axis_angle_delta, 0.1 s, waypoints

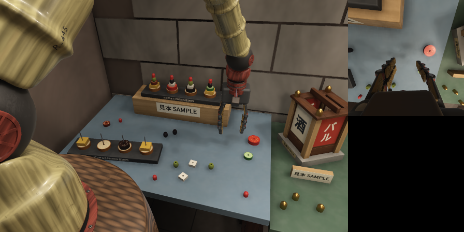R 690 -182 87, 0 1 -100, 20 -98 -1, 63. Base. Camera -76 -282 685, 75 32 -58, 36 -93 -5

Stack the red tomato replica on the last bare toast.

position: 3.8 -7.3 -2.5; rotation: -0.49 -0.46 -0.74 1.0
base: 0.1 0.0 0.0
